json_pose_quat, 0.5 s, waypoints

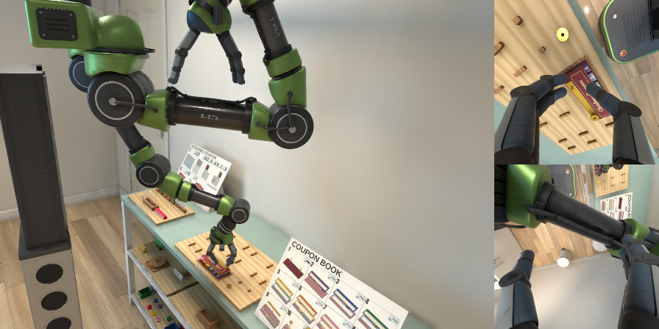R 233 -344 1628, 0 0 -100, 100 0 0, 126, tips 0 -75 146, 12 74 147, -12 74 147. L 446 -48 888, 6 -2 -100, -86 51 -6, 28, tips 0 23 146, 12 -22 146, -12 -22 147. Base. Camera -66 -999 1707, 50 79 -35, 86 -51 6
{"right": {"position": [0.233, -0.344, 1.628], "rotation": [0.001, -0.707, -0.707, 0.001], "gripper": 0.126, "thumb": [0.000, -0.075, 0.146], "index": [0.012, 0.074, 0.147], "middle": [-0.012, 0.074, 0.147]}, "left": {"position": [0.446, -0.048, 0.888], "rotation": [0.020, -0.493, 0.870, -0.023], "gripper": 0.028, "thumb": [0.000, 0.023, 0.146], "index": [0.012, -0.022, 0.146], "middle": [-0.012, -0.022, 0.147]}, "base": [0.000, 0.000, 0.000]}

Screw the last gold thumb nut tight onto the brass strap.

{"left": {"position": [0.438, -0.110, 0.883], "rotation": [0.023, -0.913, 0.407, -0.010], "gripper": 0.029, "index": [0.012, -0.023, 0.147]}, "base": [0.000, 0.001, 0.000]}
